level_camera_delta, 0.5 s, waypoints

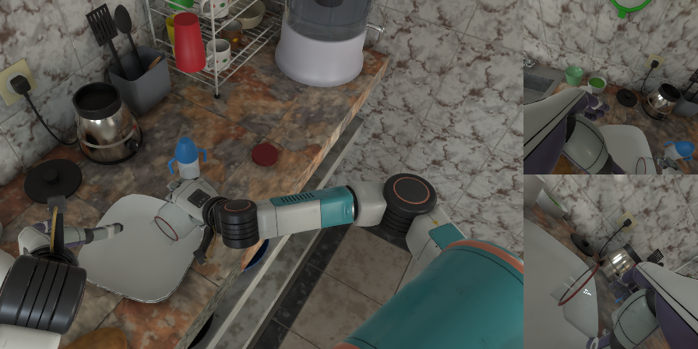R -143 808 530, -20 91 36, -73 -39 56, 75, tips 16 2 123, 21 95 122, 4 89 123, -12 91 119, -28 88 105. L -255 575 342, 31 64 70, 95 -26 -18, 93, tips 15 10 122, 21 -103 119, 4 -105 123, -13 -106 119, -28 -101 98. Camera 886, 3 79 62, 100 -4 0

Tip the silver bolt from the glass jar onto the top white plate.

R498500493486502456485t501552484i500480502m500485498r500493500l501498501 L500500500
